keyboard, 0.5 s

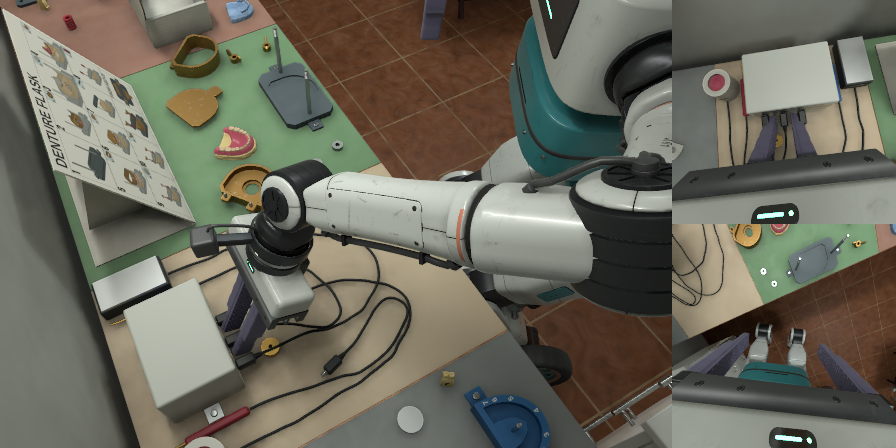R 119 459 666, 0 100 0, 6 0 100, 128. L -142 668 261, -37 90 -21, -48 0 88, 25. Camera 1501, -2 84 54, 100 2 0

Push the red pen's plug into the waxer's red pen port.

L> d27 r22 w2 q2
